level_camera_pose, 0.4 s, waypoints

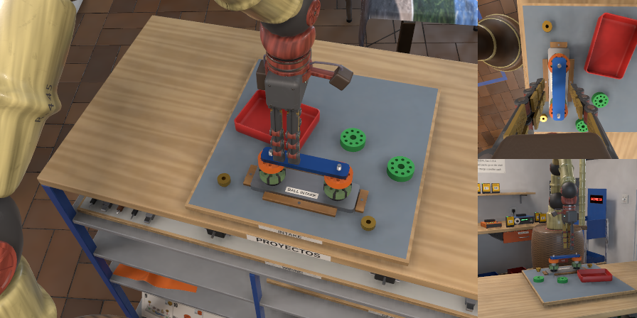R 23 709 604, 0 100 0, 29 0 96, 46. Camera 868, -7 78 62, 100 9 0
R506677401500600500529500596046

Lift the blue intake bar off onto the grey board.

R512687400500600500533499594021
